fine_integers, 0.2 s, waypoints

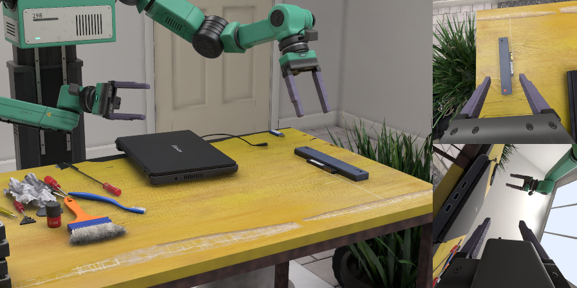R 297 117 832, 87 48 10, -27 31 91, 65. L 581 419 837, 52 1 -86, 1 -100 0, 65. Camera 1811 -553 1230, -83 48 -29, 50 87 1
29725,11666,83163,5156,15415,13221,6500,58064,41949,83739,-30230,-221,-8434,6500

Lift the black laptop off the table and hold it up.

25375,10816,75682,10244,14130,13990,6500,59455,41877,81395,-30244,-223,-8422,6500
